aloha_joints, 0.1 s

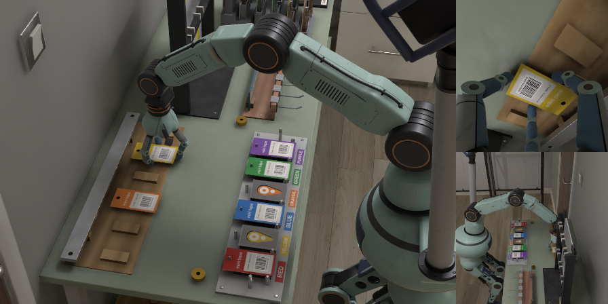R joints 12 51 68 2 52 -13, 594 -132 819, 0 -1 -100, 100 0 0, 75, tips 0 -44 147, 40 23 147, -40 23 147. Torso joints 255. Base. Camera 152 1195 2121, 14 -72 -68, -98 -19 0
[0.207, 0.892, 1.193, 0.035, 0.903, -0.223, 0.52, 0.000, -0.044, 0.147, 0.040, 0.023, 0.147, -0.040, 0.023, 0.147, 0.255, 0.000, 0.000, 0.000]

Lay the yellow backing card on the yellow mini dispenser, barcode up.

[0.207, 0.881, 1.195, 0.034, 0.911, -0.223, 0.52, 0.000, -0.044, 0.147, 0.039, 0.022, 0.147, -0.038, 0.023, 0.147, 0.255, 0.000, 0.000, 0.000]
